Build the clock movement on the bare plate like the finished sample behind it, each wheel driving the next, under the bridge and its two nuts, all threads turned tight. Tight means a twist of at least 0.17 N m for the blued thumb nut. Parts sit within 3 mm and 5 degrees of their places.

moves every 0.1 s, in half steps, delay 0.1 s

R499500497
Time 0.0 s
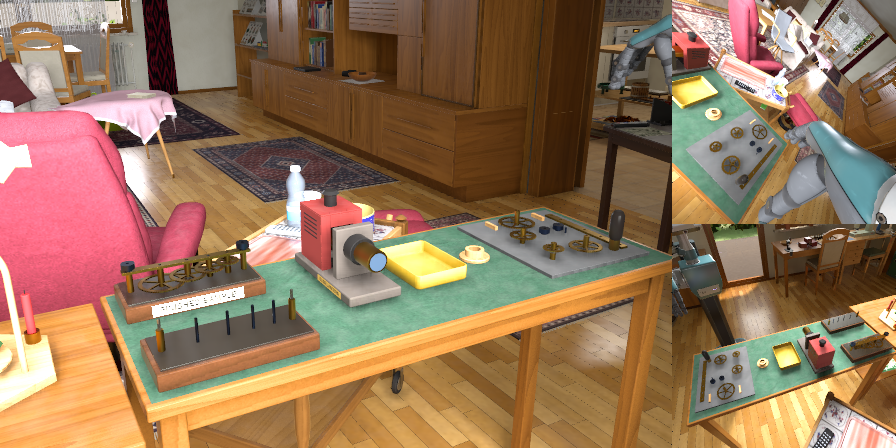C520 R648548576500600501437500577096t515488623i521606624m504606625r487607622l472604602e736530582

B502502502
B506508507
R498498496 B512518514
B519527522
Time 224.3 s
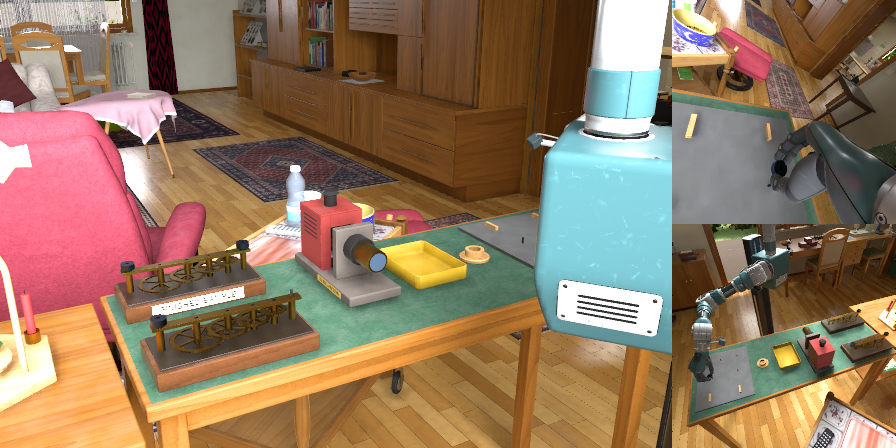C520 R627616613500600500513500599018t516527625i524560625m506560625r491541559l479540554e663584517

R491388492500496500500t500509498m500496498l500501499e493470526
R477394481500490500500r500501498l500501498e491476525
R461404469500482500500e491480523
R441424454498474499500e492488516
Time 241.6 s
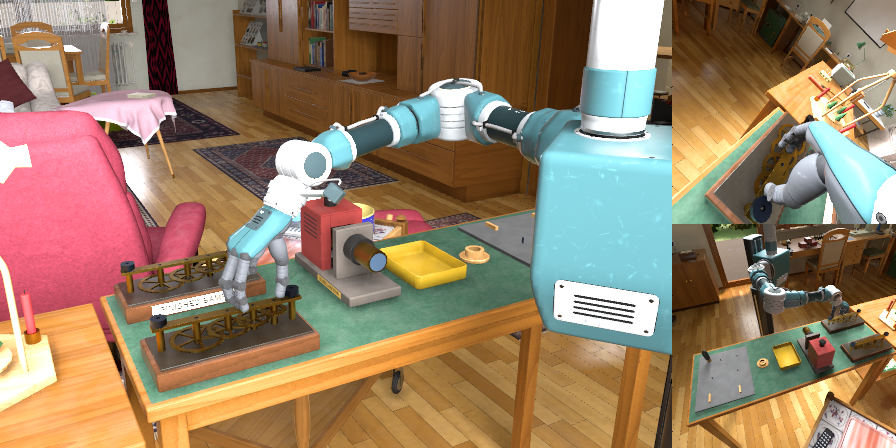C520 R468616489500600499424499435054t518514625i524583626m507583625r490540566l478539559e554554549

R537498513t498495500
R540500492
R536500475t502495500
R522500464t506496500e497492498
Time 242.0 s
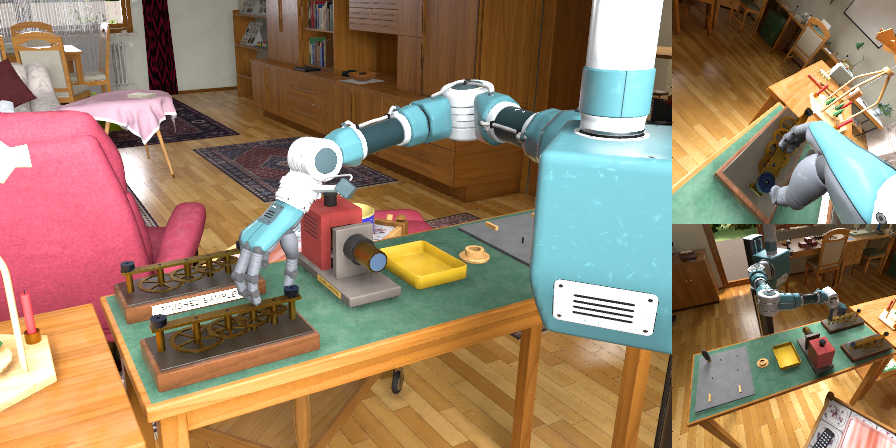C520 R473615494499600499424499435056t510512624i524583626m507583625r490540566l478539559e560554552

R505498458t508500500e482490491
R484498462t508504500e471494487
R469500474t505508500e467502484
R462498493t502510500e472502485
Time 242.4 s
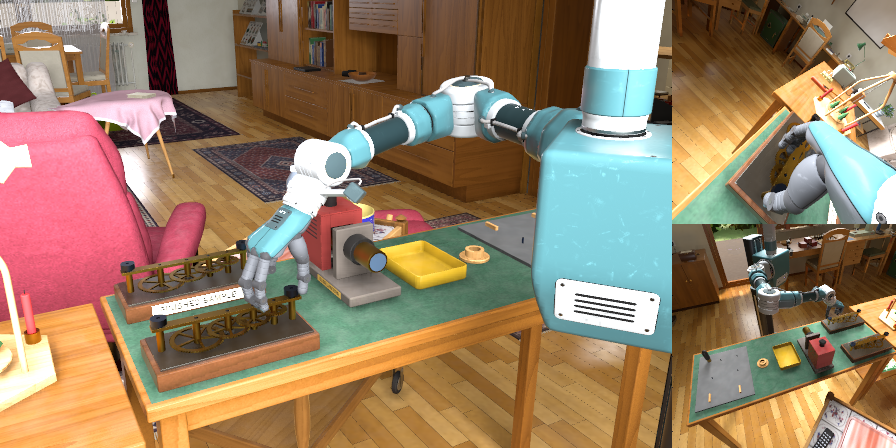C520 R475616488500600499424499435066t517502624i524583626m507583625r490540566l478539559e558553551

R459500512t497510500
R474498531t495506500
R497498538t495502500
R523498531t497499500
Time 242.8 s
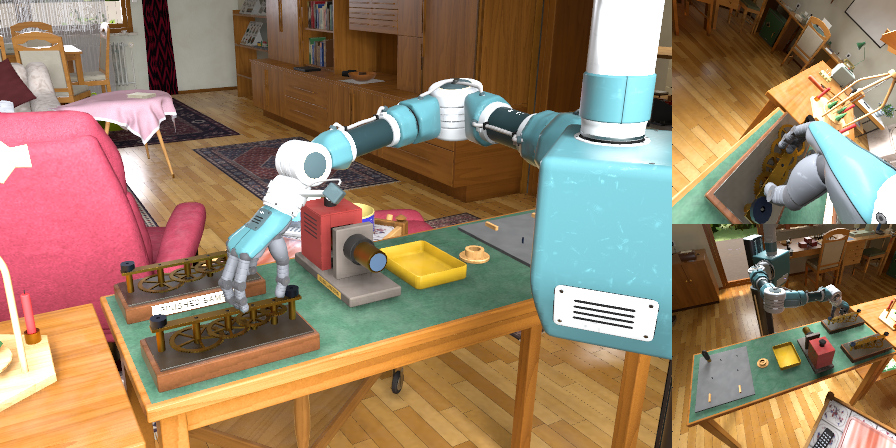C520 R467616489500600499424499435055t518513624i524583626m507583625r490540566l478539559e554554549

R539500513t498496501
R540500492
R535500477501500498500t503491501
R525502464t508488501
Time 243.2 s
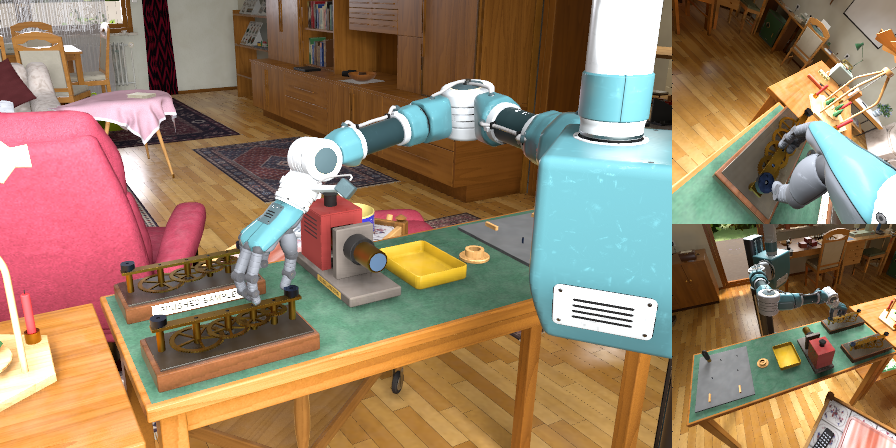C520 R473615493499600499424499435049t506519623i524583626m507583625r490540566l478539559e560554552

R513502456t514487501
R498500458t518488502e472494488
R484500464t526491502e466494483
R473500479t530496503
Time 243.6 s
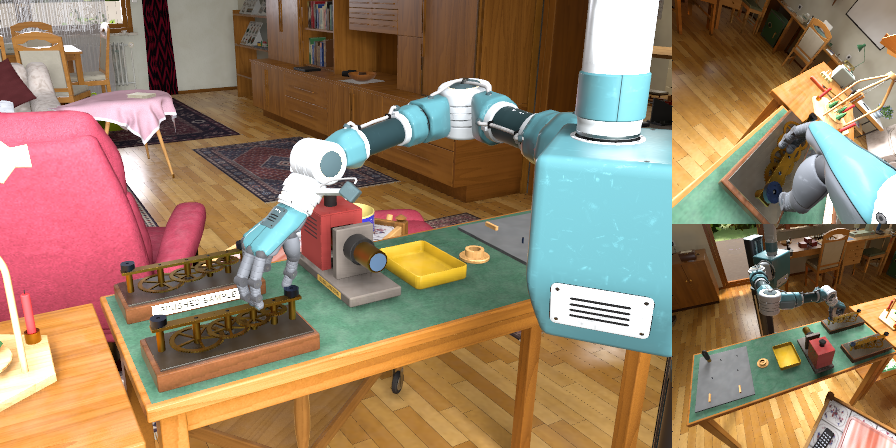C520 R473615490499600500424499435060t496508622i524583626m507583625r490540566l478539559e558553551

R465500495t531503503
R475500513t532508501
R497502531t527511500
R527502536t520511499
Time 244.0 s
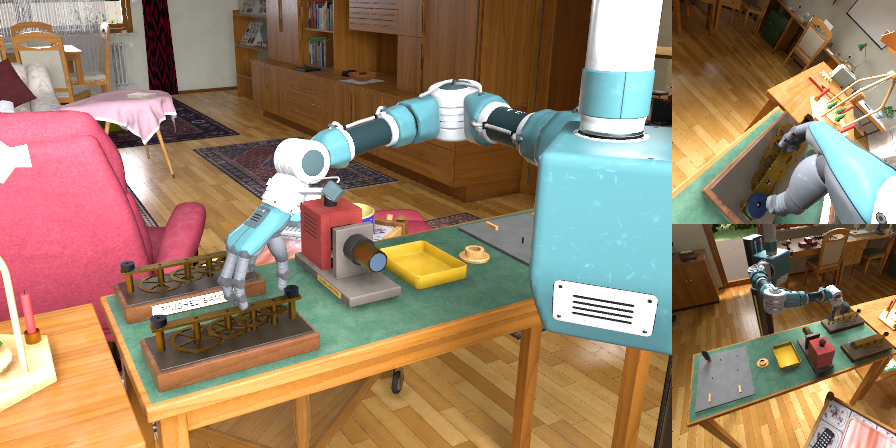C520 R467615490500600500425500434066t514502624i524583626m507583625r490540566l478539559e553554549

R551504524t514507499
R550504507t510498499
R535504496t510490500
Rt511487501
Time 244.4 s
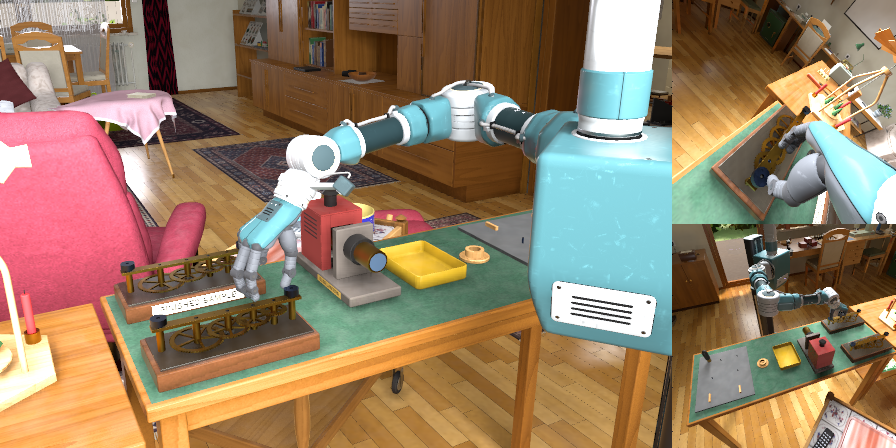C520 R472615497499600500424499435046t520522623i524583626m507583625r490540566l478539559e561555553

Rt510488501
Rt504494500
Rt489500501
Rt487502501
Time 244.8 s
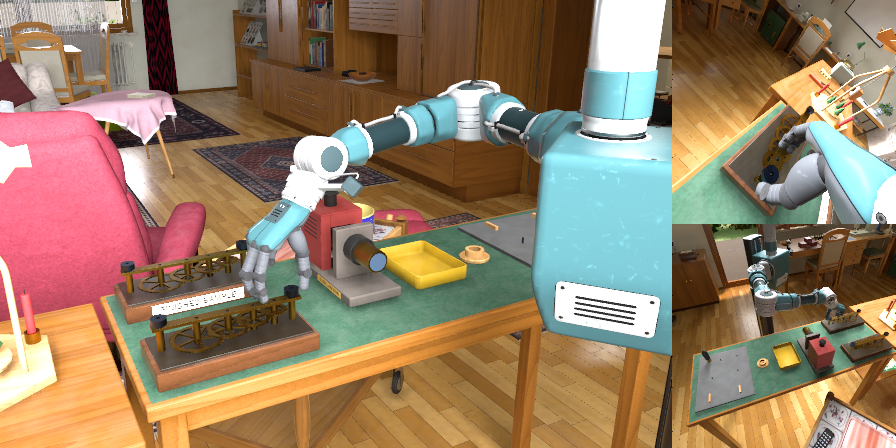C520 R474615496500600500424500435061t530507624i524583626m507583625r490540566l478539559e562555553

R500500500t487503500
R500500500
hold
hold
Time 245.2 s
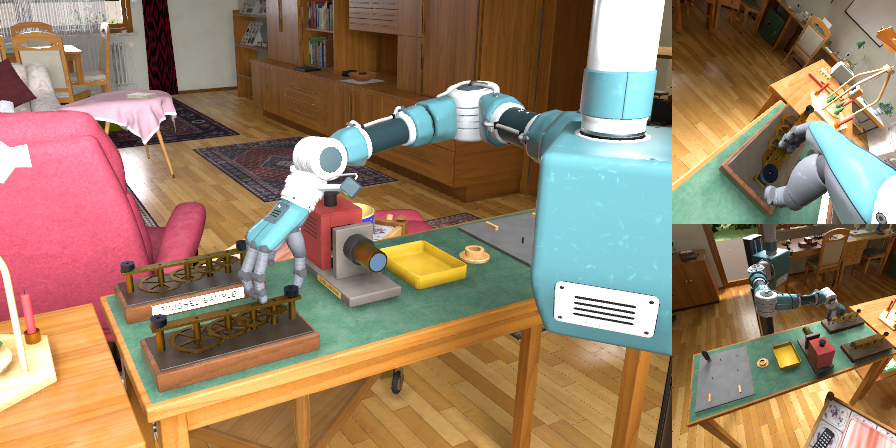C520 R474616496500600499424500435058t516510624i524583626m507583625r490540566l478539559e562555553

Rt499501500m500499500
R510500499t500505500i499495500m500495500e510490504
R520498498t500505500e517490506
R527498498503500499500t500505500i500495500m500495500e521494508
R527498498t500504500i500495500m500495500
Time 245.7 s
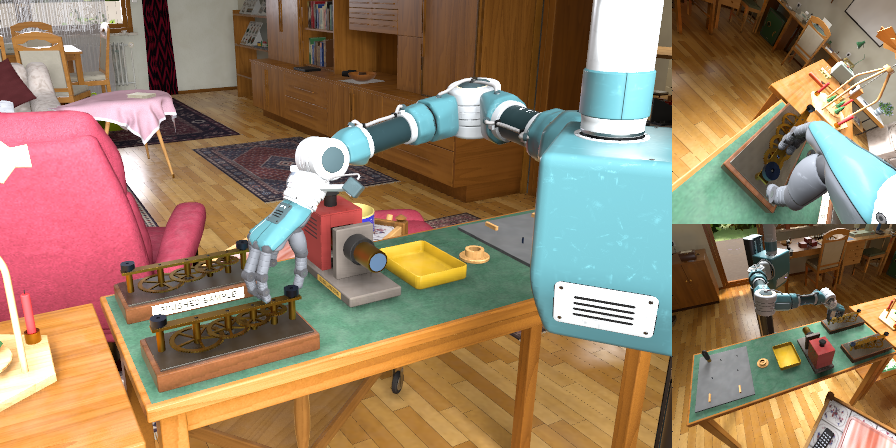C520 R476616496500600500424500436051t515514624i524579626m506579625r490540566l478539559e563554553

R515498498t500504500i500494500m500495500
Rt500504500i500494500m500495500
Rt500504500i500494500m500495500
Rt500504500i500493500m500495500
